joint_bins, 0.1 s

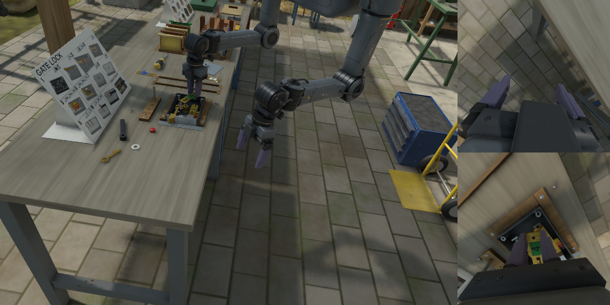R joints -6 -2 1 103 -17 -97 -9, 394 -217 75, 0 0 -100, -42 91 0, 28. L joints -5 0 1 106 2 -92 -3, 441 253 107, 18 0 -98, 0 -100 0, 94. Torso joints 628. Base. Camera 970 837 761, -46 -61 -64, -84 54 10

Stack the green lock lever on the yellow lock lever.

129 128 127 125 119 132 114 0 128 128 128 128 128 128 128 255 128 128 128 128
